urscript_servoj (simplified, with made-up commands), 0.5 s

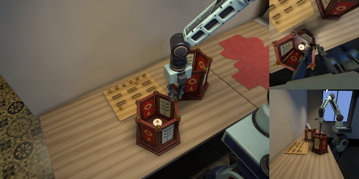R joints 17 26 55 125 -32 44 -110, 359 192 248, 0 0 -100, -18 -98 0, 25. Torso joints 432. Base. Camera -110 579 984, 61 -25 -75, -48 -87 -10
servoj([0.2913, 0.4583, 0.9580, 2.1802, -0.5573, 0.7654, -1.9264])
rq_move(209)
set_torso([0.432])
set_base([0.000, 0.000, 0.0000])

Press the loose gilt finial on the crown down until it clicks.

servoj([0.3251, 0.4300, 0.9941, 2.1684, -0.5162, 0.7974, -1.9609])
